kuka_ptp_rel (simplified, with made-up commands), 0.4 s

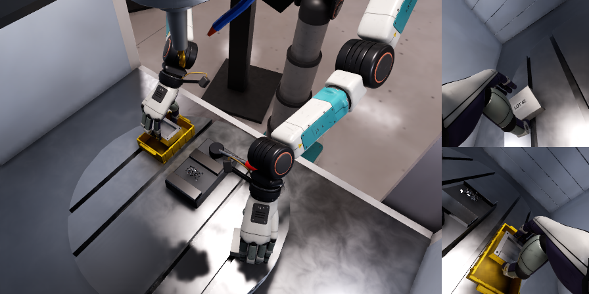R joints 33 32 -54 88 16 -60 51, 552 -145 63, 0 0 -100, 100 -1 0, 55, tips 15 11 123, 21 81 123, 4 82 123, -12 82 120, -28 76 107. L joints 39 9 -22 48 -5 -56 46, 669 224 48, 0 0 -100, -90 -44 0, 73, tips 15 -4 122, 21 -92 122, 4 -91 123, -12 -92 120, -28 -92 103. Torso joints 609. Camera 927 333 788, -47 -35 -81, -61 79 1

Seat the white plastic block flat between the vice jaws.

R: PTP_REL {A1 -1.01, A2 -1.66, A3 -0.37, A4 -4.24, A5 -1.67, A6 3.54, A7 0.11}
R: GRIP(40.4)
R: SET_thumb({thumb_x 0.1, thumb_y 2.3, thumb_z -1.0})
L: PTP_REL {A1 0.67, A2 -0.78, A3 -0.19, A4 -4.25, A5 -0.80, A6 3.29, A7 0.90}
L: GRIP(73.0)
